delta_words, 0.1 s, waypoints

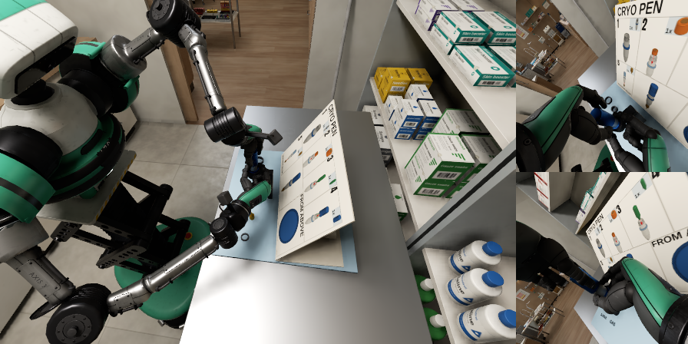R -31 539 470, -17 7 98, 99 -1 17, 10, tips 15 29 124, 15 63 125, 6 45 63, -10 43 56, -22 42 51. L -31 501 477, 1 100 0, -31 0 -95, 37, tips 15 -21 125, 24 -73 125, 7 -73 126, -10 -40 66, -21 -39 60. Base. Camera 704, -3 77 64, 100 3 0

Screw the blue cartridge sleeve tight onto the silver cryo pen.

R right 0 tipaway 0 close 10t501520494i504480493m500500500r500499500l501499501 L left 1 down 2 ccw 30t500500499i500500500m500500500r500500499l499500500 B500500500
